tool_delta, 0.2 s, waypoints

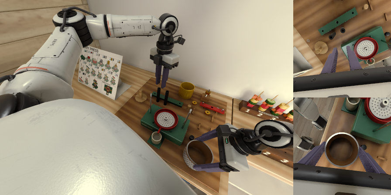R 214 475 151, -35 93 14, 35 0 94, 103. L 73 343 447, 0 100 0, 63 0 -78, 30. Base. Head 46 45. Camera 549, 0 71 71, 100 0 0

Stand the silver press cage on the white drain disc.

R501500497500500500493 B500500500 E500499
